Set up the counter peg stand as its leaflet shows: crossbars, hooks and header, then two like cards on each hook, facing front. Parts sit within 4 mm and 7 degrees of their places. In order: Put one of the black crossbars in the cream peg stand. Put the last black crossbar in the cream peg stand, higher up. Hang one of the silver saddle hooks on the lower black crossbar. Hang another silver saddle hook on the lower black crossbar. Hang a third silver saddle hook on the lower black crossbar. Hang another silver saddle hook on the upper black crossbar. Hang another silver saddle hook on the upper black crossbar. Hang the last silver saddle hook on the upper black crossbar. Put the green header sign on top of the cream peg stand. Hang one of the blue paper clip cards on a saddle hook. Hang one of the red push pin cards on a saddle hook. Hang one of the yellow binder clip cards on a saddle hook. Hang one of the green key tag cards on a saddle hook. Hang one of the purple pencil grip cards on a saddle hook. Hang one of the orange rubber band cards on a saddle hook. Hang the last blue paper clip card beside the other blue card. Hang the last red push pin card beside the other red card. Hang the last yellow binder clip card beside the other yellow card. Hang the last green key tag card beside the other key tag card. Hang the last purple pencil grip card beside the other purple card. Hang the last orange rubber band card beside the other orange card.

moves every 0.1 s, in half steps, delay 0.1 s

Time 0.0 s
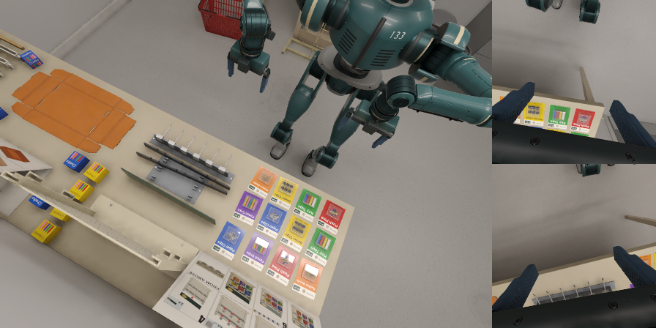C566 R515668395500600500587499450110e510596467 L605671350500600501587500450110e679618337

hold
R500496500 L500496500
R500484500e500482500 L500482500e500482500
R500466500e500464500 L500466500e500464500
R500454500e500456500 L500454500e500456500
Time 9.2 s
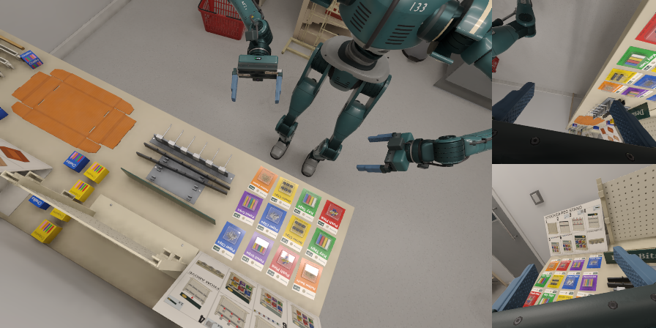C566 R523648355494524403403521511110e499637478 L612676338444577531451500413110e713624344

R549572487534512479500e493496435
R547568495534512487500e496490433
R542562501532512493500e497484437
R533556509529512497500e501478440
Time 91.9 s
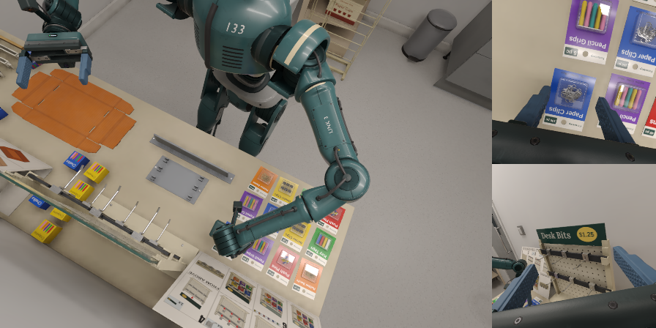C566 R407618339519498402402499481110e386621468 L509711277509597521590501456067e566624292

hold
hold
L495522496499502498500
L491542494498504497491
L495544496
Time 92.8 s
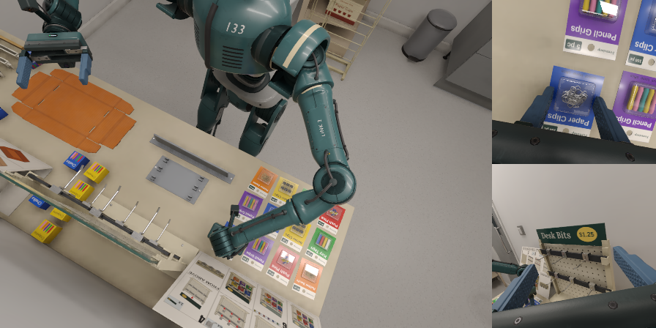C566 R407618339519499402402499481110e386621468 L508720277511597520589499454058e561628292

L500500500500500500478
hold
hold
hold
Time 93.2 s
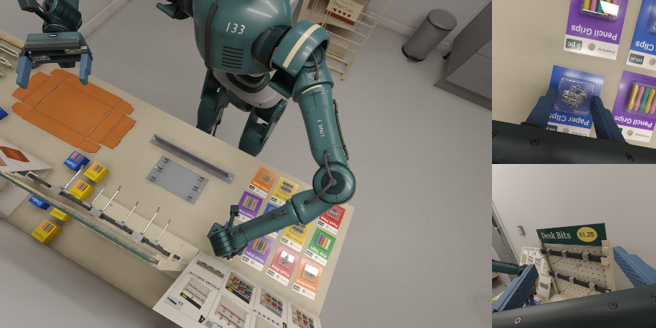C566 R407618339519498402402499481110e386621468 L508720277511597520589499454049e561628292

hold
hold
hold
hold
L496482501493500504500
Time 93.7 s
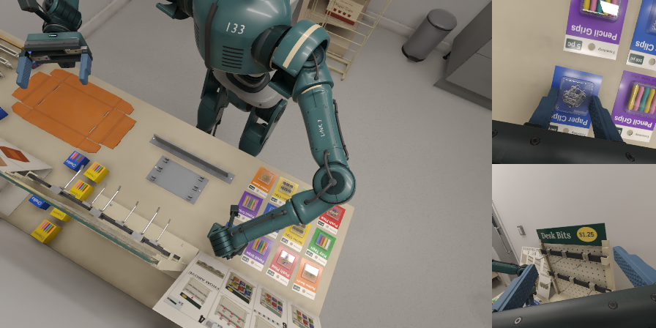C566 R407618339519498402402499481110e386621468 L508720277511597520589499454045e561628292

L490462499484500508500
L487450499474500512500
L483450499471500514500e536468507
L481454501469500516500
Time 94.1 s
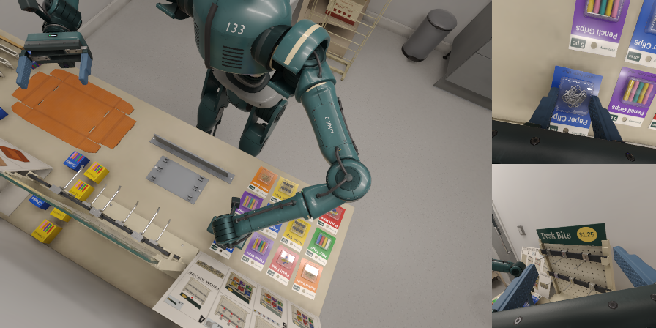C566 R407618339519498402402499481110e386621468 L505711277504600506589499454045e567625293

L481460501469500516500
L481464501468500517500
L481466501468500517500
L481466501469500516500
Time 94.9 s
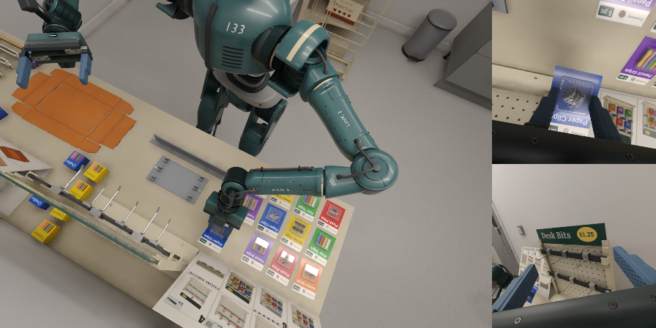C566 R407618339519498402402499481110e386621468 L497694277479588456589499455045e579620297

L482458498468500517500e504498502
L480456499467500515500
L478454500468502514500
L480454499469502516500
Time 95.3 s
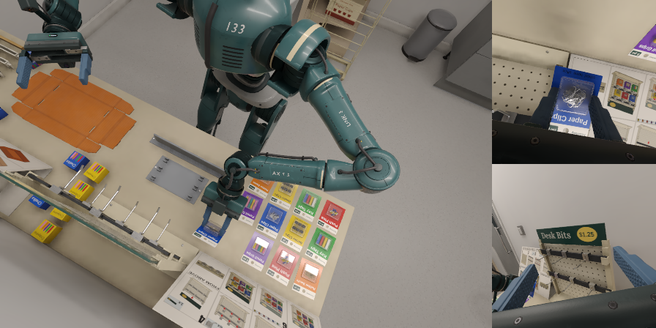C566 R407618339519498402402499481110e386621468 L492684277469571437589499455045e579620297

L480454499468500517500
L480452499467500515500
L480450499467500515500
L481450501468500517500e478504493
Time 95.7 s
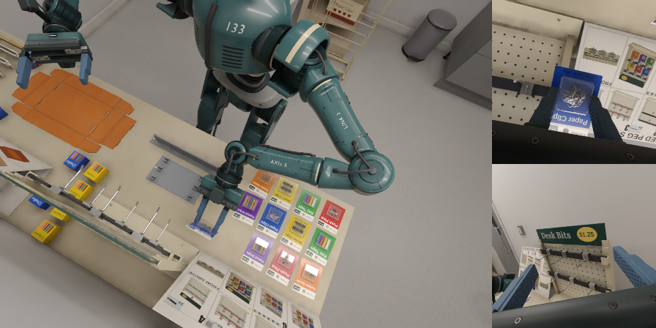C566 R407618339519498402402499481110e386621468 L488673276462550422589499455045e577622296

L481450501468500517500
L481450501468500517500
L482452502469500516500
L487458502473500513500
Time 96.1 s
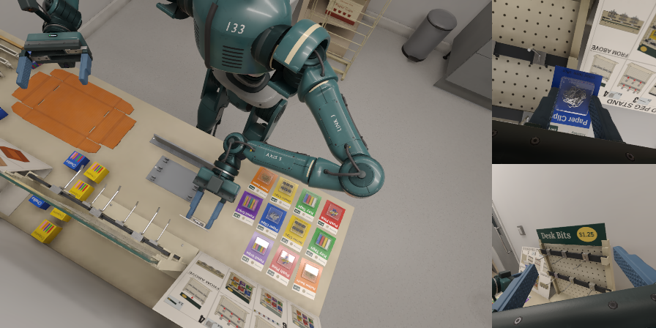C566 R407618339519498402402499481110e386621468 L484662276457525413590500456045e572624294

L488468501479500509500
L494484499489500505500
hold
hold
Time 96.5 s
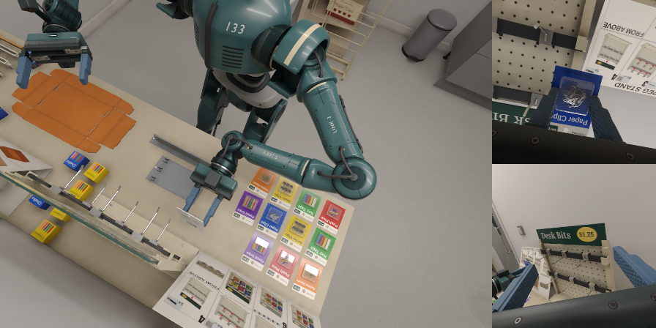C566 R407618339519498402402499481110e386621468 L483658276456514411590500456045e570625294

hold
hold
L470500513e458498487
L439500524e419506479
L427500527502500499500e407508483
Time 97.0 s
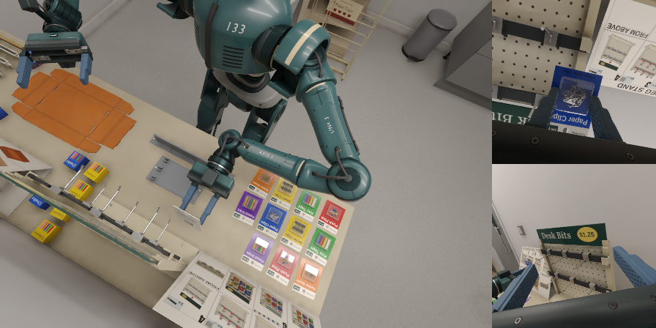C566 R407618339519498402402499481110e386621468 L479658278456514411589500455045e567625293

L433502526
L451498513
L471500500
L483502489
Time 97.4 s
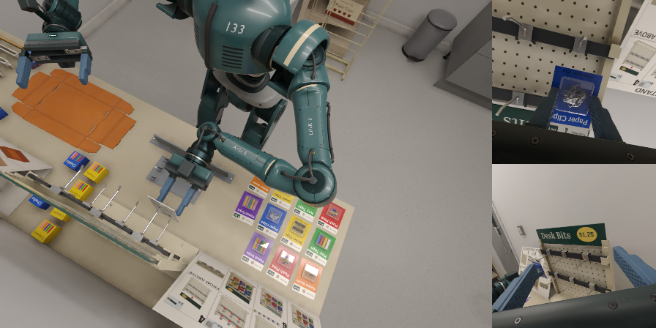C566 R407618339519498402402499481110e386621468 L466658282456515411590500456045e550627290

L489504483
L491506479
L490508478
L487506473e497494499
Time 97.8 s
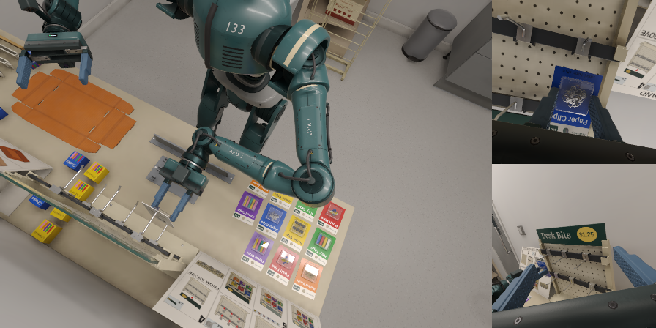C566 R407618339519498402402499481110e386621468 L463659278456515411590500456045e549627290

L485502467e497490499
L483500463e497492499
L485500467
L489500481
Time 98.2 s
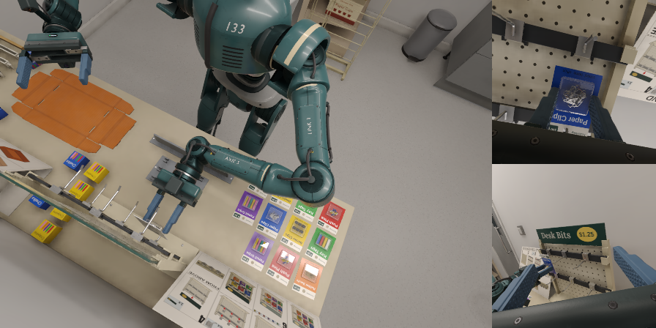C566 R407618339519498402402499481110e386621468 L459660270456515411590500455045e548626290

hold
L500500500
hold
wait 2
L500500500500500500515
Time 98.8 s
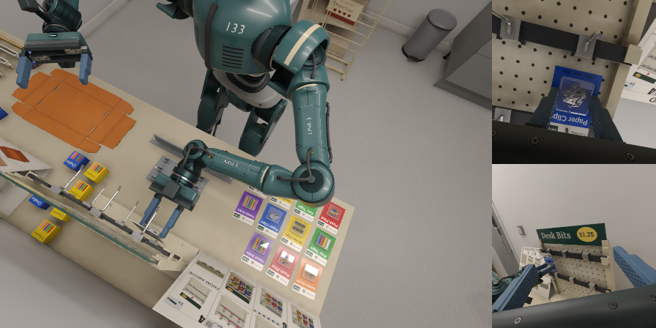C566 R407618339519498402402499481110e386621468 L459660269456515412589500455045e548626290

hold
hold
hold
L506500513
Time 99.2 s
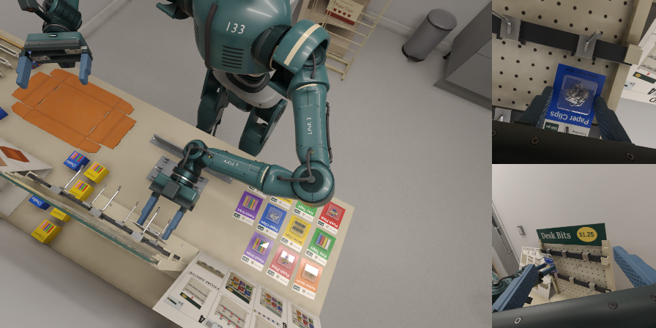C566 R407618339519498402402499481110e386621468 L459660269456515412589500455060e548626290

L518502534
L532504555502500499500e510508501
L548508572505500497500e513506501
L562520560514500493500e531504503
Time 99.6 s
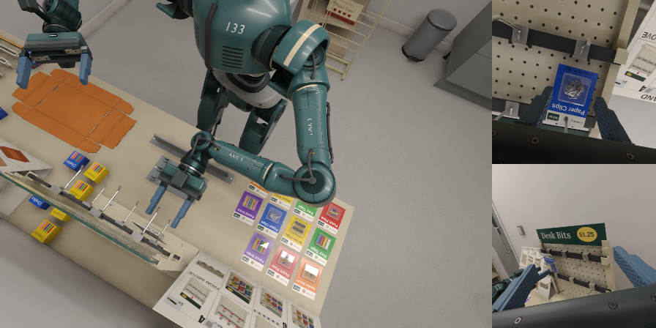C566 R407618339519498402402499481110e386621468 L464661278456517412589500455060e549627290

L571538527524500489500e564498506
L574548499531500484500e584490511
L570550482532500483500e589484518
L565550476534500482500e588480523
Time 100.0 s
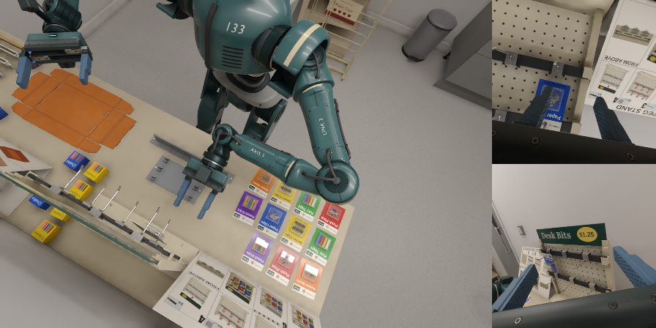C566 R407618339519498402402499481110e386621468 L479669283458537417589499455060e561626292

L565548476534500482500e584480528
L565546476532500483500
L567546477532500483500
L567546477532500483500
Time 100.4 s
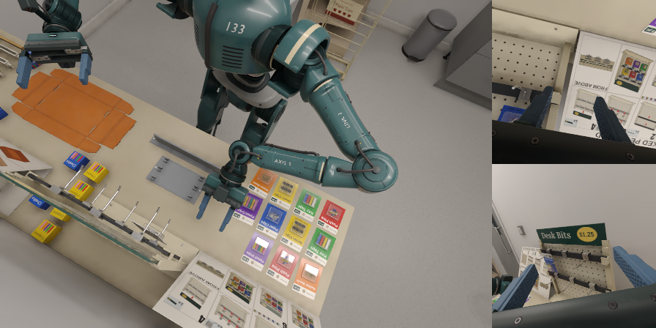C566 R407618339519498402402499481110e386621468 L496681277465564431589499454060e584622299

L567544477534502482500
L567542477534502482500
L565542478532500483500
L566540480532500483500
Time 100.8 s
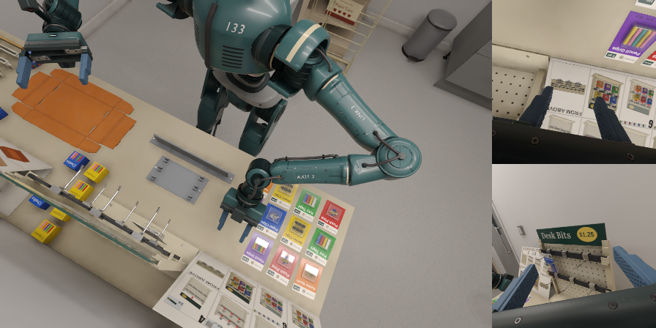C566 R407618339519498402402499481110e386621468 L508689273473581447588499453060e593621305

L566538480532500483500
L569536481534500482503
L569534481534500482500
L567534482532500483500
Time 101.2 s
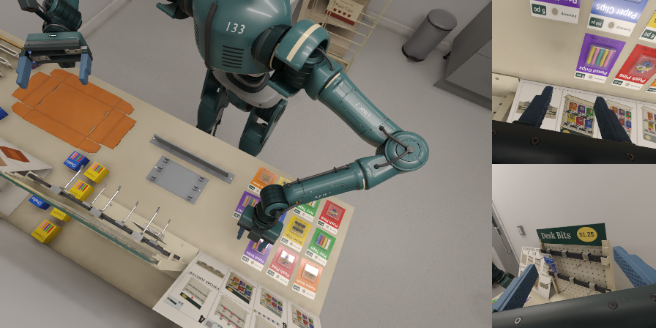C566 R407618339519498402402499481110e386621468 L523697268484594469588499453063e598620309

L567532482532500483500
L567530482534500482500
L567530482534502482500e479498480
L567530482532502483500e473496477
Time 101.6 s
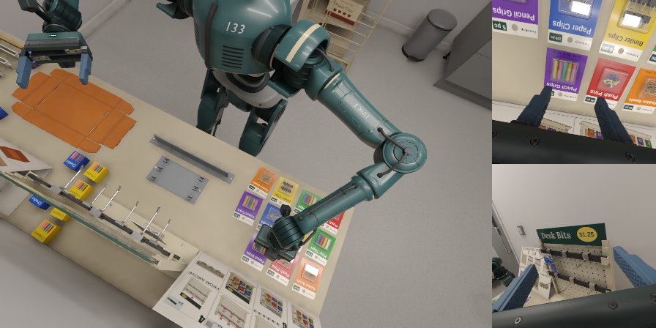C566 R407618339519498402402499481110e386621468 L537704264497600494588500452063e597621308

L566526480532500483503
L558522483528500484500
L547518488523500487500
L532512493514500493500
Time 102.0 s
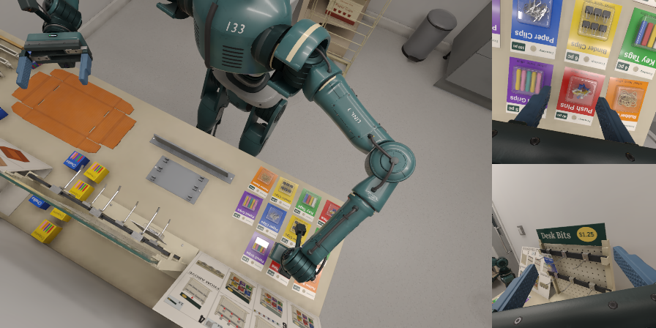C566 R407618339519499402402499481110e386621468 L551710260508598516588501452066e590621303

hold
L502500499501500497500
hold
hold
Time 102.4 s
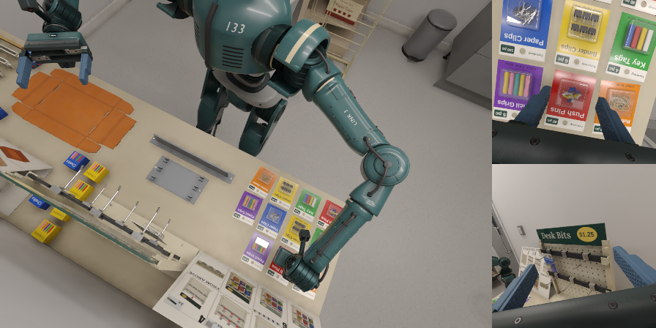C566 R407618339519498402402499481110e386621468 L553711259511597521588501452066e587622301

L497524495499500498500
L494544492499500498492
L496544493499500498500
L498532497
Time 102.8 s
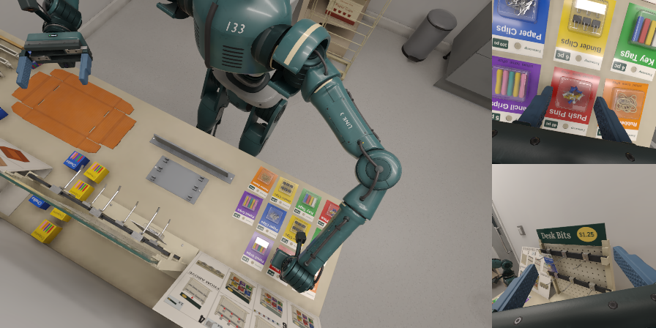C566 R407618339519499402402499481110e386621468 L553717258512597521588499452058e584624299

L500518500
hold
hold
L500498500500502500478
hold
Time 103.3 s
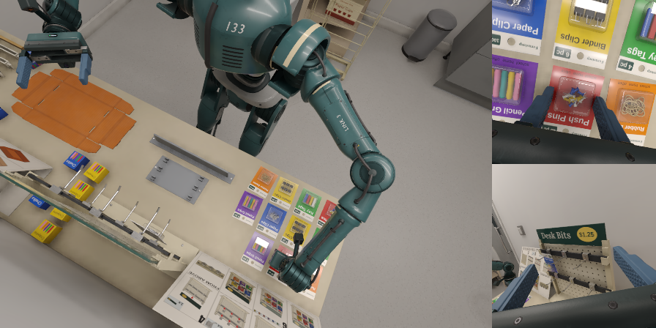C566 R407618339519498402402499481110e386621468 L552720258512597520588499452058e582625298

L500500500
hold
hold
hold
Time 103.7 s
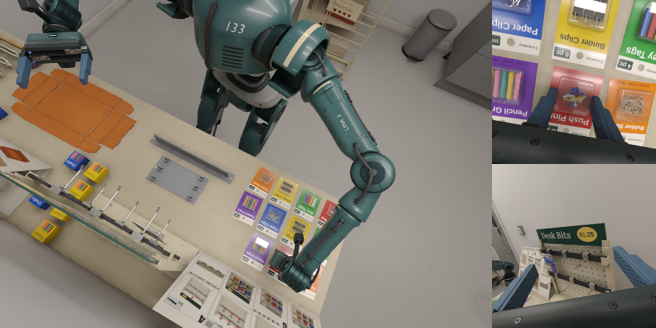C566 R407618339519498402402499481110e386621468 L553720258512597520587499451048e582625298

L496482501492500503490
L488464501484500508500
L475450502476498514500
L461446507471498514500
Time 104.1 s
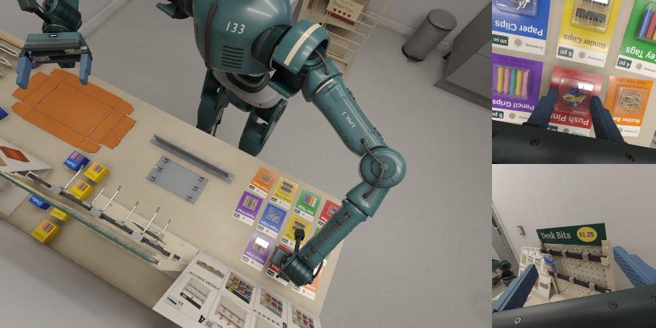C566 R407618339519498402402499481110e386621468 L550713258507599509588499452048e589622303

L444454513469500516500
L430464518468500517500
L422466521468500517500
L421466522469500518500
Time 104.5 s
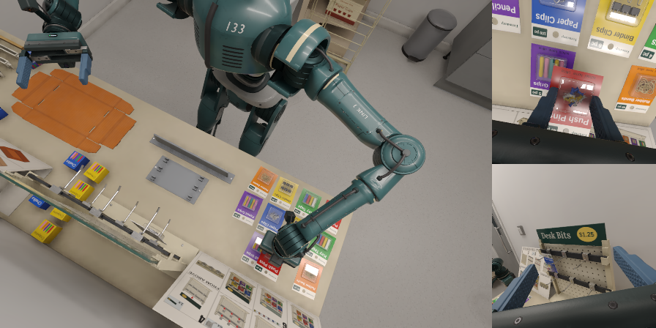C566 R407618339519498402402499481110e386621468 L538705261496599488588497453048e596621307

L421466522469500518500
L423466522469500518500
L423464522468500517500
L422462523469500516500e481496482
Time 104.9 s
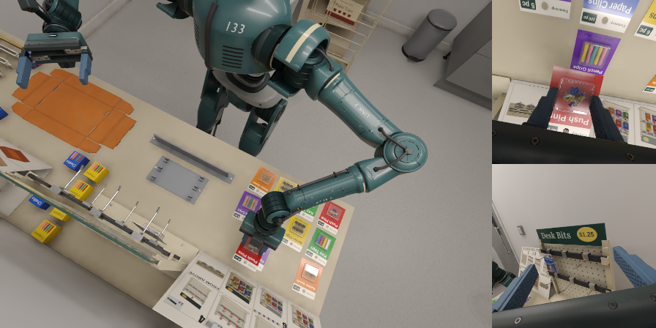C566 R407618339519498402402499481110e386621468 L521697266483592465588498453048e597621308

L422460523469500516500e472494476
L422458523469500518500e465496473
L423456522469500518500
L423454522468500517500
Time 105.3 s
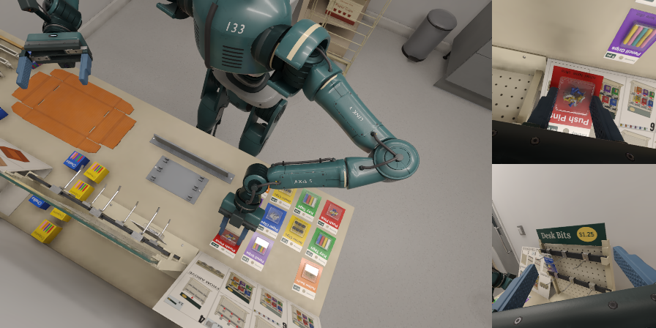C566 R407618339519498402402499481110e386621468 L502687272471576442589498454048e588620302

L423454525468500517500
L423454525468500517500
L425452524468500517500
L426450526468500517500e415512470
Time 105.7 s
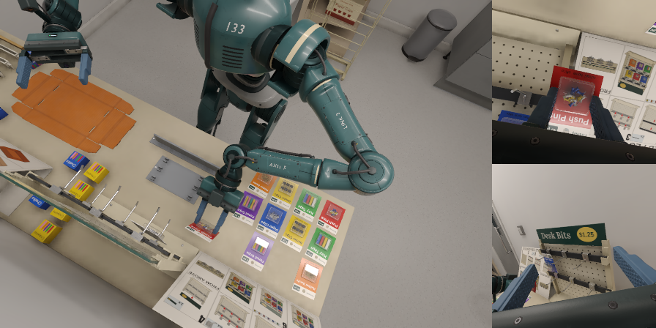C566 R407618339519498402402499481110e386621468 L487678277464559428589498454048e577622296

L424450527468500517500e406510474
L425450528468500517500e398510481
L425450528468500517500
L428450529469500516500
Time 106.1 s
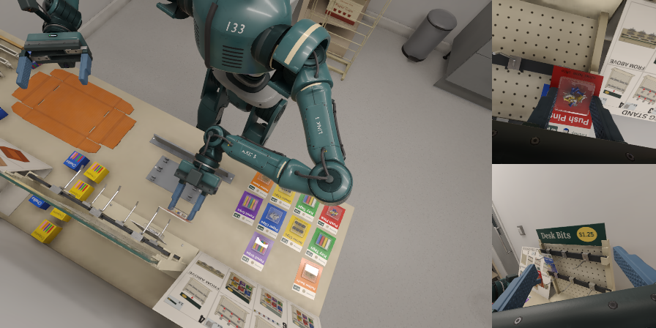C566 R407618339519499402402499481110e386621468 L471667283458535416589499455048e557624291

L441458523474500512500
L456470517481500511500
L477484508490500507500
L494496502497500502500
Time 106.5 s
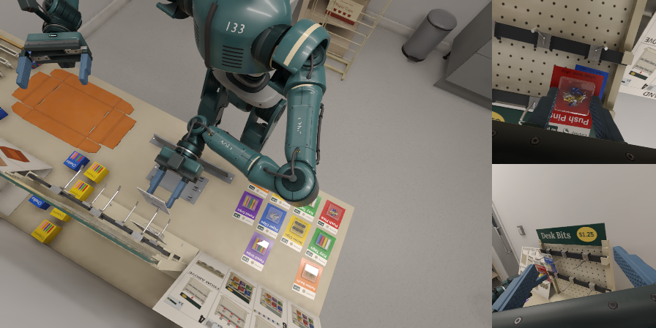C566 R407618339519498402402499481110e386621468 L459659288456516412590500455048e539628291

L500500500
hold
L495500503e494496499
L472500512e466498503
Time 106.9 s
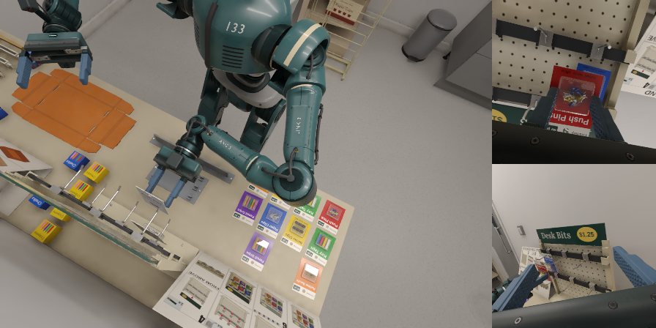C566 R407618339519498402402499481110e386621468 L459659288456515412589500455048e539628291

L448498523e437502511
L435498529
L437498528
L454500514
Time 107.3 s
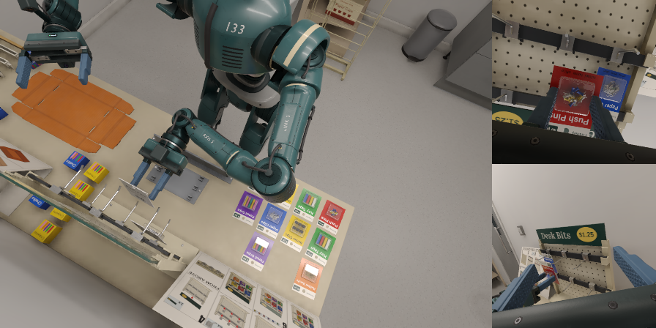C566 R407618339519498402402499481110e386621468 L446658293456515411590499456048e524629294

L471500500
L485502488
L492504484
L491506479e502494499
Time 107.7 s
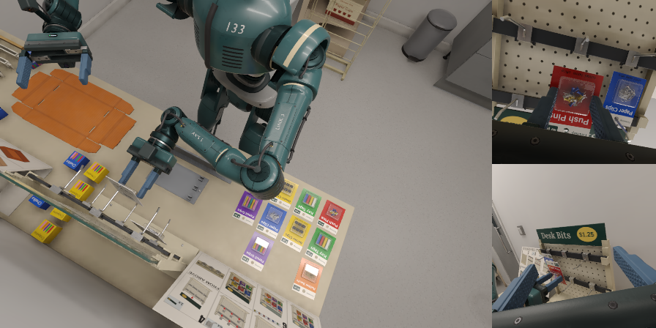C566 R407618339519498402402499481110e386621468 L442659292456515412589499455048e522630295

L489508476
L486506471
L485504467
L484500465
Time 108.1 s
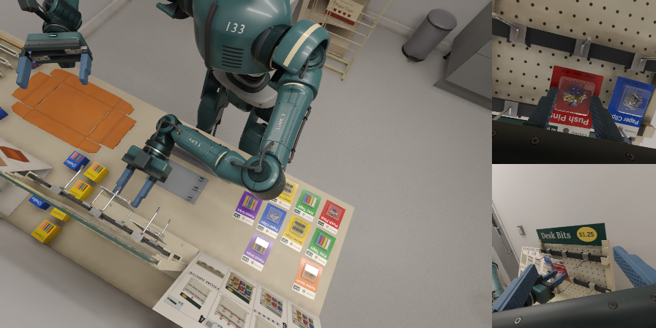C566 R407618339519499402402499481110e386621468 L439660287456515411590500455048e522629295

L483500468
L489500481
L498500494
hold
